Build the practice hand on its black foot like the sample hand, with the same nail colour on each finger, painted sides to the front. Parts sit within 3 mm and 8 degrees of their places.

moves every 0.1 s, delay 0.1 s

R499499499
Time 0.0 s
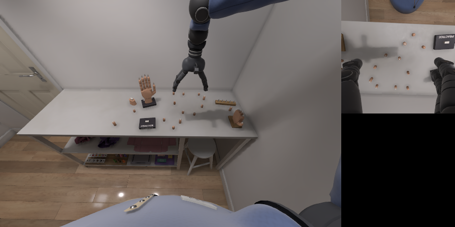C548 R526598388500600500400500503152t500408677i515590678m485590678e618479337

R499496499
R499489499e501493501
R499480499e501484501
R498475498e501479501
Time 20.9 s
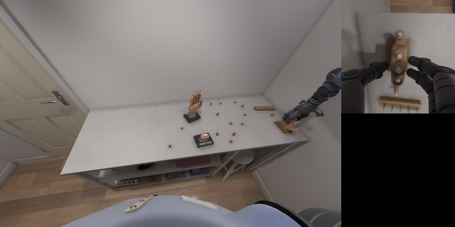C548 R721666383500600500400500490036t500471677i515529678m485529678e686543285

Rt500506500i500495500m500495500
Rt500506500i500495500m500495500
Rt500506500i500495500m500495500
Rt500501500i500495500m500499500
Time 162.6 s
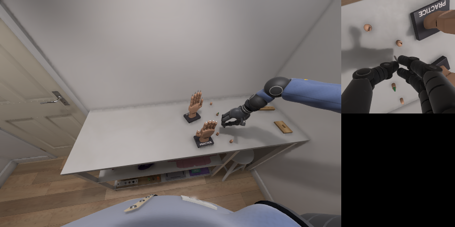C548 R593660371478596518405474517000t500491676i515508678m485508678e688551283

R485522492502493501500
R491521494501496501500
R495514497501498501500
R498506498
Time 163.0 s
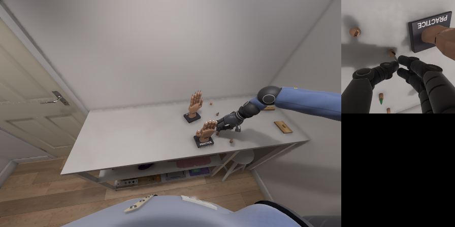C548 R586670367474595518404473504000t500491676i515508678m485508678e687556284

hold
R498499499
hold
hold
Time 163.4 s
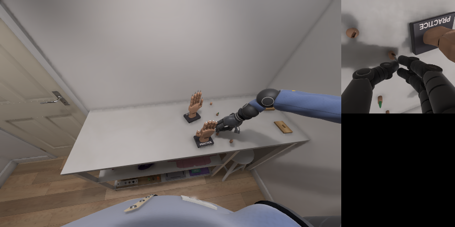C548 R586671367473595518404472503000t500491676i515508678m485508678e687556285

hold
R499500500500499499500
R499502500499498498500
R499504500
R499504500500499499500
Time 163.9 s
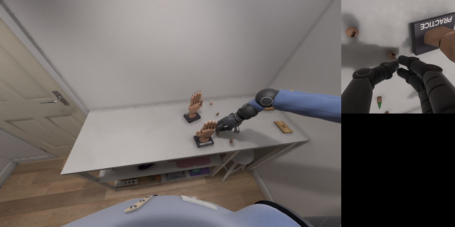C548 R586672367474595517404474502000t500491676i515508678m485508678e686557287

R500502500
R501501501
R501501500
R499501499
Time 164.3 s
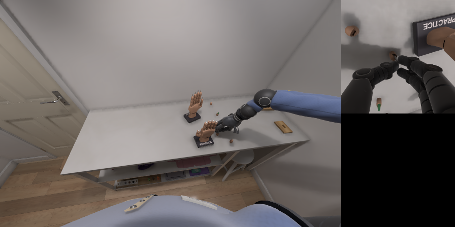C548 R587674368475595517403474501000t500491676i515508678m485508678e686557287

R499501499
R499501499
R499501499
R499501499
